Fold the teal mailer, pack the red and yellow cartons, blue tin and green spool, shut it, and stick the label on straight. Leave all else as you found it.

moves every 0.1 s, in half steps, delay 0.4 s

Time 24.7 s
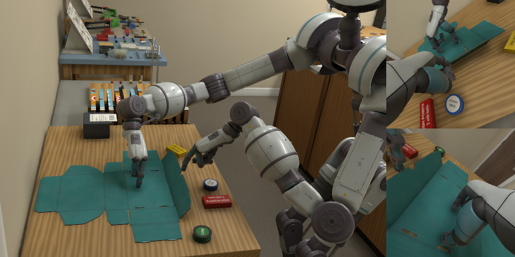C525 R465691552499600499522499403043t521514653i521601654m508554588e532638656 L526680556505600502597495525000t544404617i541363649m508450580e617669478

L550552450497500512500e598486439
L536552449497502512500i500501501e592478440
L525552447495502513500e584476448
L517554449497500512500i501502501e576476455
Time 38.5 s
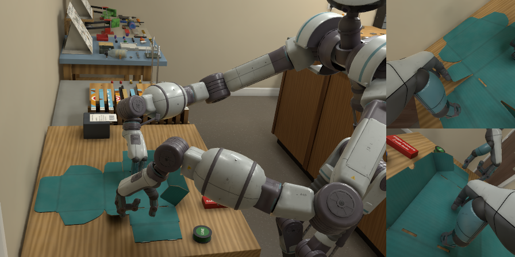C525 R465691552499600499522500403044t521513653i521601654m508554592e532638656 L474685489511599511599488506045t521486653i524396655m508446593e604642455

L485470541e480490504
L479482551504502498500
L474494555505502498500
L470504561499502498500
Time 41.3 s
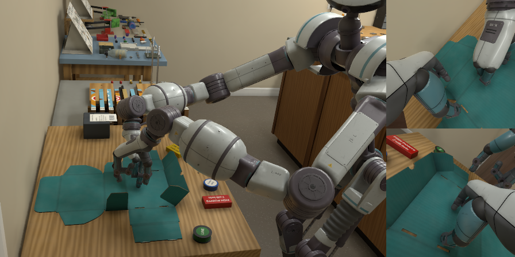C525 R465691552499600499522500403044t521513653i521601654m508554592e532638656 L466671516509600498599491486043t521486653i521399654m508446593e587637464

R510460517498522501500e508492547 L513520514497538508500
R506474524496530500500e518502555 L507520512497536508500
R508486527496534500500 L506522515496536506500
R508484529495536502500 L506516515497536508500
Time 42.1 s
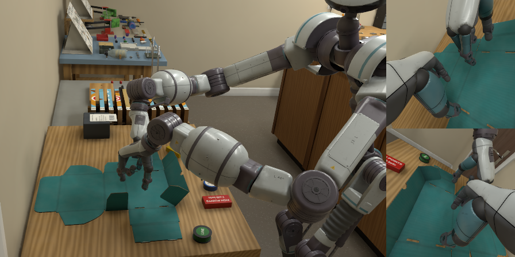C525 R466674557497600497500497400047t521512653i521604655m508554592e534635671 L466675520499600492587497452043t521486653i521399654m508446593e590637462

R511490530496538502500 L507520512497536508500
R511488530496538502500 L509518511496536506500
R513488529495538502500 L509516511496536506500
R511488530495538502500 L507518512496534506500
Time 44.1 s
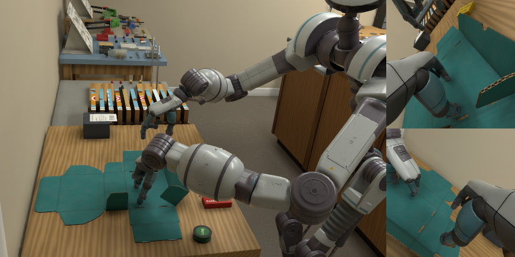C525 R477664583484598492410482460047t521512653i521604655m508554592e559649697 L470691527475597493527500404043t521486653i521399654m508446593e591639463

hold
hold
hold
R500502500 L500504500
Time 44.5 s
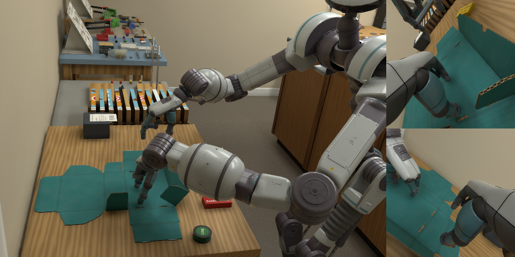C525 R477664583484598493410482460047t521512653i521604655m508554592e559649697 L471690528475597493528500404043t521486653i521399654m508446593e591639463

L500508500
L500514500
L500516500
L500516500
L502520499
L501526497
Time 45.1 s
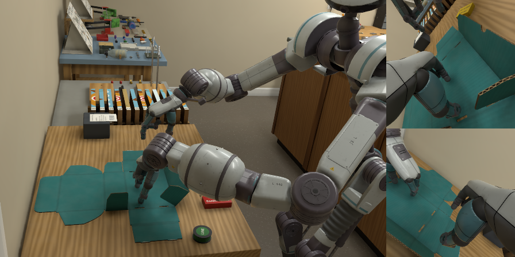C525 R477664583484598493410482460047t521512653i521604655m508554592e559649697 L471691528475597493528500404043t521486653i521399654m508446593e592639463

L499532498t501498501
L499534498t502498501
Li501499501
hold
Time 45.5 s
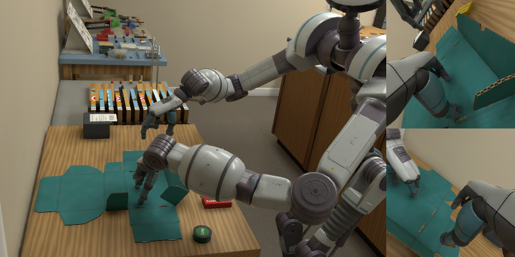C525 R477664583484598493410482460047t521512653i521604655m508554592e559649697 L471691528475596493528500404044t521486653i521399654m508446593e592640463

hold
Lt503497500
R516514506t500501500i500499500 L498536496i502498500
R550536519t500505500i500496500e537504538 L498538496t504497500
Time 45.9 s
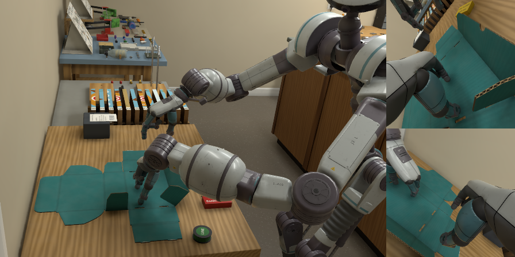C525 R477664583484598492410482460047t521512653i521604655m508554592e559649697 L471691528474596492528500404044t520487653i521400654m508446593e592640463

R569556527t500502500i500498500
R559562524502498499500t500502500i500498500 L499538498t504496501i502498501
R528562514
R491562500 Lt505496501
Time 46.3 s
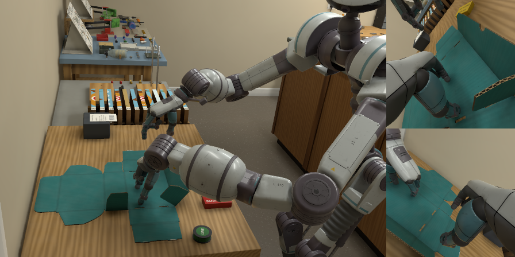C525 R479665584484598492410482460047t521512653i521604655m508554592e560649697 L471691528474596493528500404043t520486653i521400655m508446593e592640463

R466562491
R453556488
R445532489498500501500 Lt506496500i503498500
R441498491499500503500
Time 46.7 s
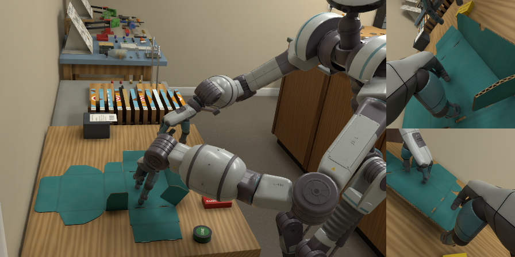C525 R491676589483598493410482459042t521515653i522601655m508554592e570651706 L471691528474596492528500404043t520486653i521399655m508446593e592640463

R441474485500502500500e462488473
R444466472503504497500e449488459
R452472456504506489500t501500500 Lt505495500i502498501
R462478444506508484500 Lt505495500
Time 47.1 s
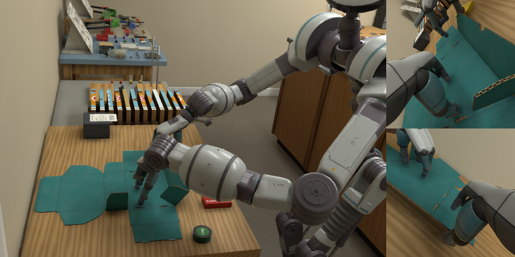C525 R483686587484598493410482459042t521515653i522601655m508554592e570654702 L471691528474596492528500404043t520486653i521399655m508446593e592640463

R473484438507510482500 L501540497
R487494436509512481500
R504506435507514482500 L500540500
R517514440505514487500 Lt506495501
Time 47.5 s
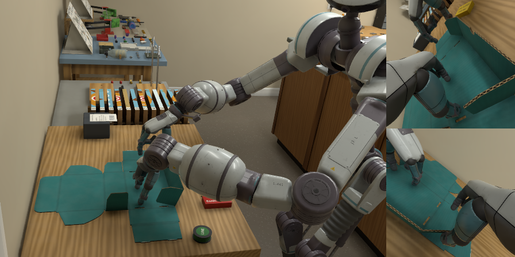C525 R473681582487599495409486461043t521514653i522601655m508554592e560653693 L471691528474596492528500404043t521486653i522399654m508446593e592640463

R527522451504512489500t502502500e493514449
R530524463503510492500e501512467 Lt505494501
R528526474
R528526483501502497500
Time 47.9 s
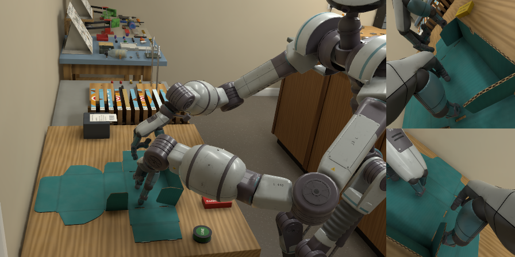C525 R471678571498600500405498467043t521514653i522601655m508554592e551654675 L471691528474596493528500404043t521486653i521398655m508446593e592640463

R522522490501500497500t501499500
R512516493
R478508494 Lt505494500
R431500491499496498500t500498501
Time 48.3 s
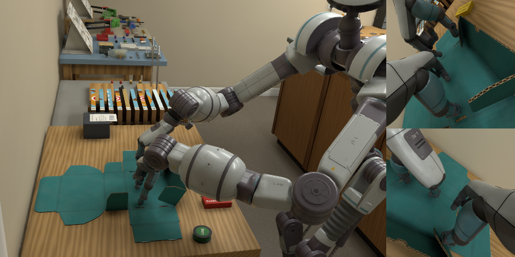C525 R478682561505600502403505475041t522516653i522601655m508554592e551656667 L471691528474596492528500404043t521486653i522399655m508446593e592640463

R397492500501492497500t500498501
R389488516501490497500
R397488539499490498500t499500500e463460510
R410490559499490498500e473462527
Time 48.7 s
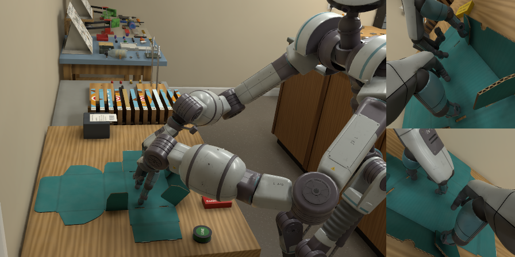C525 R481685560506600502403506475041t522516653i522601655m508554592e552658666 L471691528474596492528500404043t521485653i521399655m508446593e592640463

R433498580501490497500e488470547
R454504599501490497500 Li502499501
R472514604500490496500
R477516597500492496500 Lt505494500
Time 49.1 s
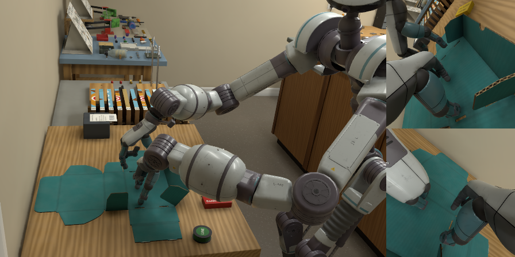C525 R460682563508600503405509469043t522514654i522601655m508554592e543651663 L471691528474596492528500404043t521485653i522398655m508446593e592640463

R482524567501494497500
R489538529499496498500
R495540502
hold
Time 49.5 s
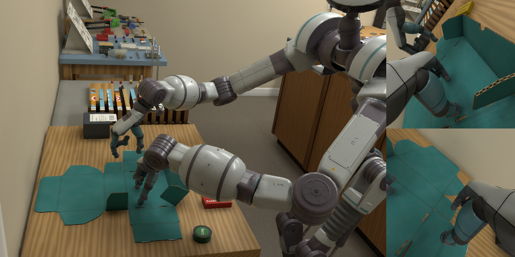C525 R451682582510599505408511462042t521515654i522601655m508554592e543646675 L471691528474596493528500404043t521485653i522399655m508446593e592640463

Li501499500
hold
hold
hold
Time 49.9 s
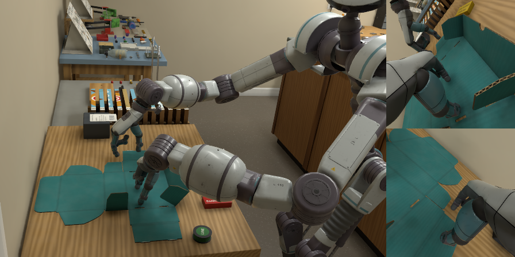C525 R449688591511599505410512459042t521515654i522601655m508554592e546646680 L471691528474596493528500404043t521485653i522399655m508446593e592640463

R495506498
R492508497
R490510498
hold
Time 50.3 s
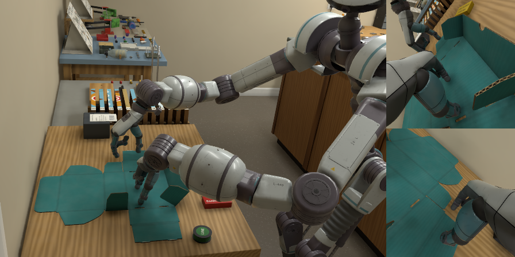C525 R449688591511599505409512459042t521515654i522601655m508554592e546646680 L471691528474596492528500404043t521486653i521399655m508446593e592640463

hold
Lt505493500
hold
R495508498 Li502499500
R495510493
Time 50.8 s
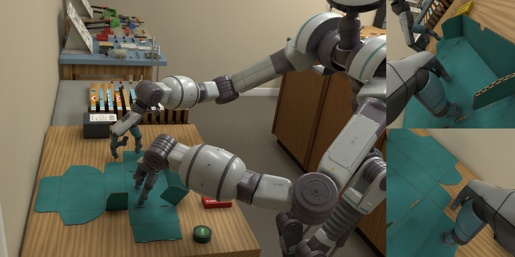C525 R449688590511599505409512459042t521515654i522601655m508554592e546646679 L471691528474596492528500404043t521486653i521399655m508446593e592640463

R494512492
R496512491
R498510490 Li502500501
R499510487
R500510485
hold
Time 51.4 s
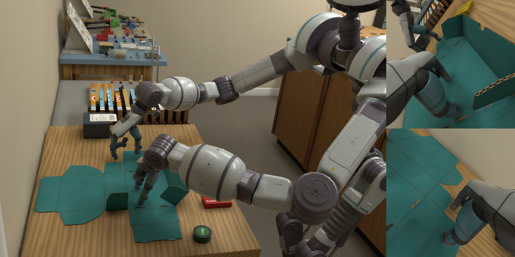C525 R448689589511599505409512459042t521515654i522601655m508554592e546646679 L471691528474596492528500404043t521485653i521398654m508446593e592640463

R496508495
hold
hold
hold
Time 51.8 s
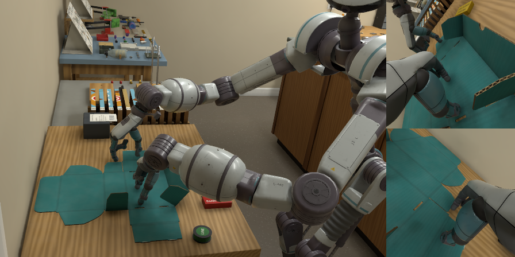C525 R449690587511599505409512459042t521515654i521601654m508554592e546647677 L471691528474596492528500404043t521485653i521399655m508446593e592640463

R498508495i501501500
R498508490 Lt505492500
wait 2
R497510493
Ri502502501
hold
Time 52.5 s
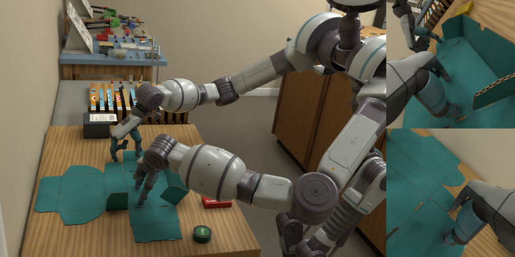C525 R449690587510599505409512460042t521515654i521601654m508554592e546647677 L471691528474596492528500404043t521486653i521399655m508446593e592640463

hold
R499504492
R498498490i502503500
R497490488
R499482487i503503500 Lt505491500
R500478485
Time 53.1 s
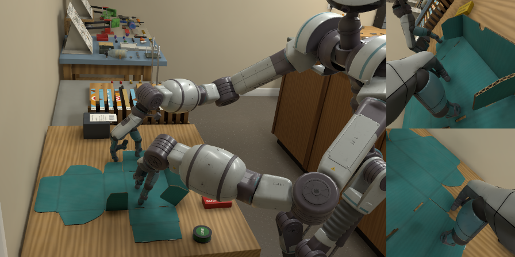C525 R449690587510599505409511460042t521515654i521600655m508554592e546648676 L471691528474596492528500404043t521486653i521399655m508446593e592640463

R499478483
R500478480499496498500
R501480478
R502480475
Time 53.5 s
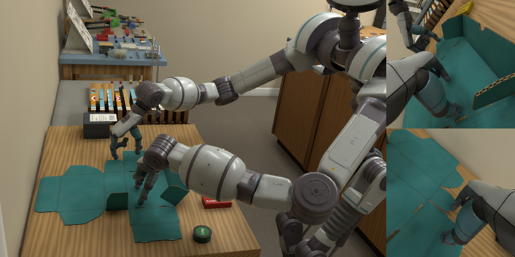C525 R449687586510599505409512461042t521515654i521601655m508554592e545647676 L471691528474596492528500404043t521486653i521399655m508446593e592640463

R501484473 Li502500501
Ri504503501
R497506488 L500542500
hold
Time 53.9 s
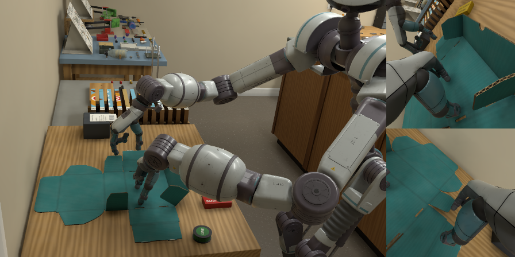C525 R450681584510599505409511461042t521515654i521601654m508554592e543645675 L471691528474596492528500404043t521486653i521399655m508446593e592640463

Lt505491501
Ri503504500
R495512498i503505500
R489510509498498496500
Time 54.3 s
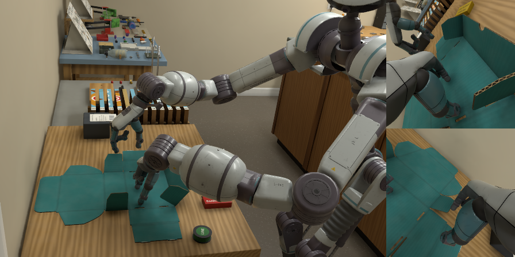C525 R450677582510599505409511460042t521515654i522600655m508554592e542644674 L471691528474596493528500404043t521485653i521399655m508446593e592640463

R485524524491500495500i502505500 Lt505491500
R483550540483500490500
R487566539477498488500i498498500 Li502500500
R492558517480498489500i497496500 Lt505492499
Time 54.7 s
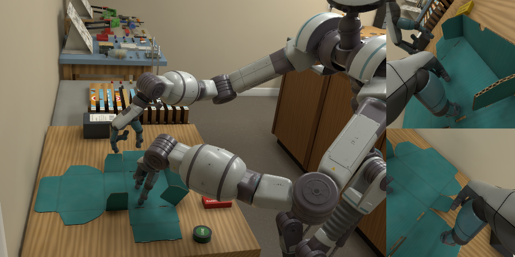C525 R450677582510599505409511460042t521515654i523601655m508554592e542644674 L471691528474596492528500404042t521485654i521399655m508446593e592640463

R497530493488498492500
R500492480
R502466471
R504462465500500500500
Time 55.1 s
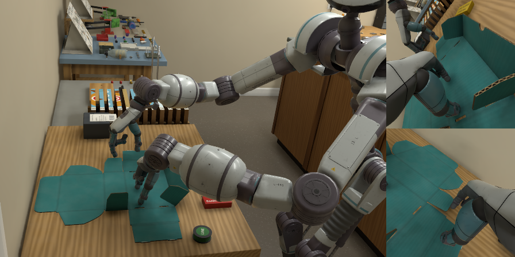C525 R449685588515599495410511458044t521515654i524605655m508554592e546647679 L471691528474596492528500404042t521485654i521398655m508446593e592640463

R505472456499500498500e485492480 Lt505491500i502501500
R504486444496500495500e485496472
R504496435497498497500
R504504430505498502500i501501500
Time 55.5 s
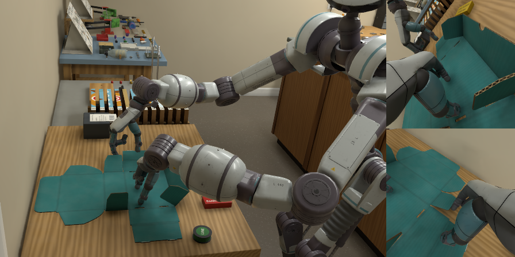C525 R449683585518598489410512458042t521515654i521601655m508554592e546648678 L471691528474596492528500404043t521485653i521398655m508446593e592640463

R507512427516500506500
R505524428524500509500
R506534438524500509500
R503540453518500507500 Li502501501
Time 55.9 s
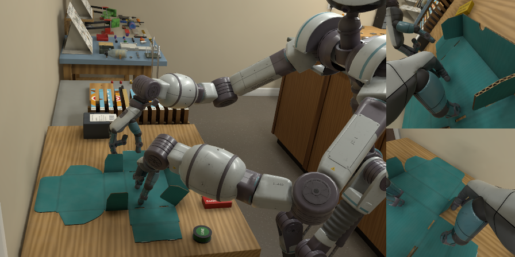C525 R451679574518597488410512457042t521515654i521601655m508554592e544647672 L471691528474596492528500404043t521485653i521398654m508446593e592640463

R501540469511500504500
R500536480
R497508493501494502500
R495464504499482503500 Li502502501
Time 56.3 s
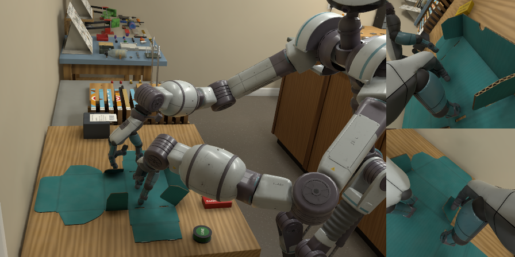C525 R453683561512599502410512459042t521515654i522601655m508554592e540647660 L471691528474596492528500404043t521485653i521398654m508446593e592640463

R491432510497472503500 Li503502501
R490428513496468502500e478464534
R485444511496464502500
R480468509496462500500
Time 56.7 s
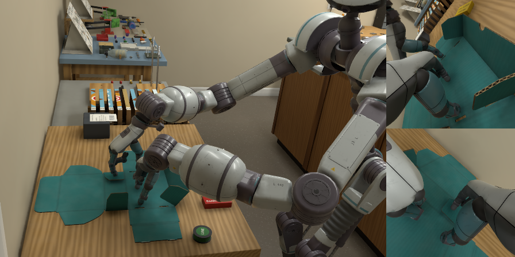C525 R454686557510599506411512457043t521515654i522601655m508554593e540648656 L471691528474596492528500404043t521485653i521398654m508446593e592640463

R476488506496462500500i499500500
R476500506497462499500
R476502504497462499500
R474504505496462500500 Lt505490500
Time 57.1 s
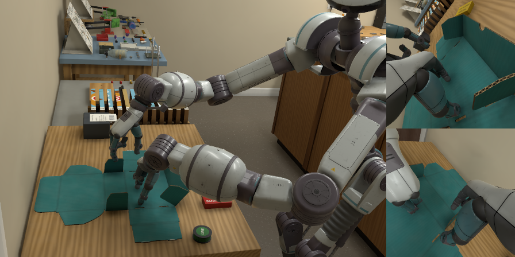C525 R453672560506600506423508436043t521515654i522602655m508554592e536642662 L471691528474596493528500404043t521485653i521399655m508446593e592640463

R476506504496462500500
R476506504496462500500 L500542500
R474504505497462499500
R474508505497462499500
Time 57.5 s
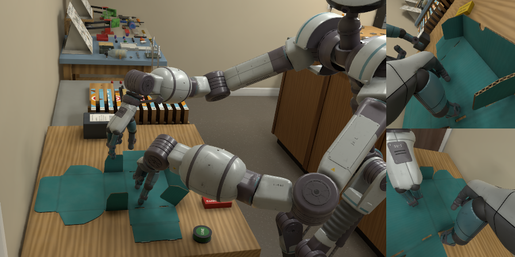C525 R449670561504600505444506417043t521515654i521602655m508554592e533638663 L471691528474596493528500404043t521485653i522399655m508446593e592640463

R474508505497462499500 Li502502500
R476508504498462501500
R474506505496462502500
R474506505496462502500
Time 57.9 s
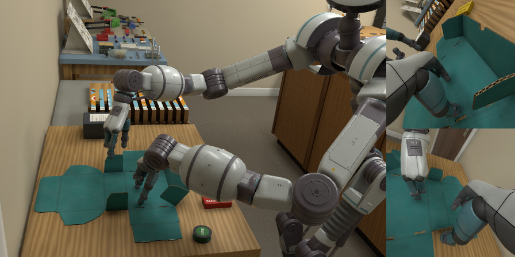C525 R445670562502600504469504405043t521515654i521602655m508554592e531634660 L471691528474596493528500404043t521485653i522399655m508446593e592640463

R476510504497464499500
R477512503500466500500
R481522502500472500500
R486534502500482500500
